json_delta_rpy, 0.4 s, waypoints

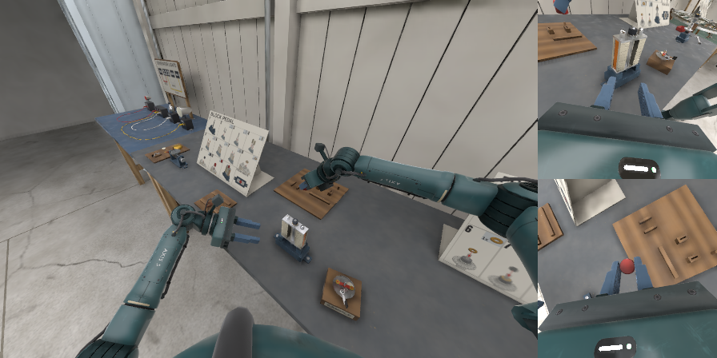R 602 -220 134, 56 23 -80, 39 -92 1, 24. L 452 -20 91, -12 -93 -33, -99 14 -2, 40. Base. Camera 115 -12 549, 79 -11 -60, -14 -99 0

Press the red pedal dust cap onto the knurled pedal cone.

{"right": {"position": {"x": -91.4, "y": 46.7, "z": 50.3}, "rotation": {"roll": 0.3, "pitch": 0.1, "yaw": 9.4}, "grip": 0.00}}
